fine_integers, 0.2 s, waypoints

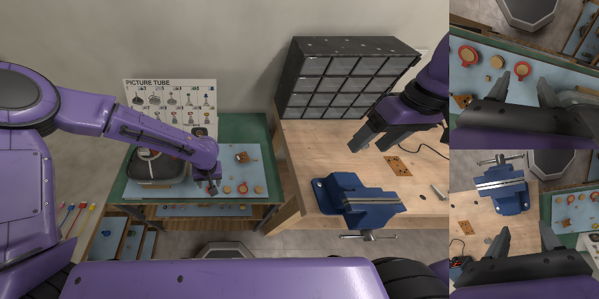R 352 -349 1098, 0 0 -100, -3 100 0, 60. L 381 54 825, 0 1 -100, -9 100 1, 57. Base. Camera 123 -2 1403, 58 -1 -81, -1 -100 0
35154,-34883,109766,-542,31402,26,5988,38063,5441,82549,1433,-31358,-164,5651,0,0,0

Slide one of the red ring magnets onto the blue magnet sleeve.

35129,-34841,109768,-542,31404,36,5988,37762,4945,79639,1384,-31393,17,5651,-12,-4,4
